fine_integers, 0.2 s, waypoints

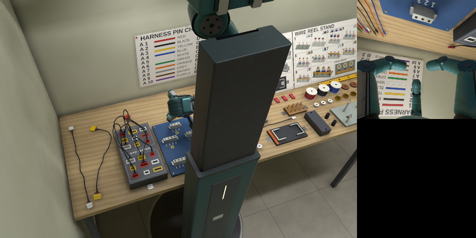R 267 28 929, 76 7 -65, 15 95 27, 43, tips 0 -30 137, 25 15 136, -25 15 136. Base. Camera -630 386 1924, 61 -26 -75, -38 -93 2
26699,2798,92948,3194,22619,2389,4257,0,-3003,13658,2540,1466,13627,-2547,1470,13623,0,0,0

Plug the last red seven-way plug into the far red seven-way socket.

31364,4897,92120,429,21976,663,4241,0,-2961,13687,2497,1500,13657,-2539,1508,13621,2,-2,0
